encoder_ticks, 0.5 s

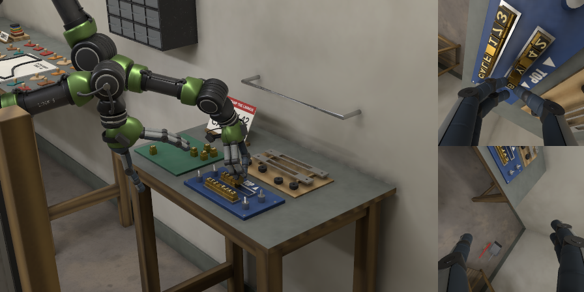R joints 2 -31 135 0 -102 0, 362 -231 229, 67 -2 -74, 74 -2 67, 126, tips 0 -75 146, 12 74 147, -12 74 147. L joints -20 16 63 -26 -58 -87, 585 33 58, 12 -37 -92, 58 78 -23, 6, tips 0 12 145, 12 -13 146, -12 -9 145. Torso joints 825. Base. Camera 348 -1615 888, 10 91 -41, 99 -13 -4
2073,1699,3579,2048,892,2044,126,0,-75,146,12,74,147,-12,74,147,1817,2225,2760,1754,1388,1053,6,0,12,145,12,-13,146,-12,-9,145,825,0,0,2048

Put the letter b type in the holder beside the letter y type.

2073,1698,3579,2048,892,2044,126,0,-75,146,12,74,147,-12,74,147,1820,2232,2721,1746,1418,1067,0,0,9,144,12,-7,144,-12,-8,145,825,0,0,2048
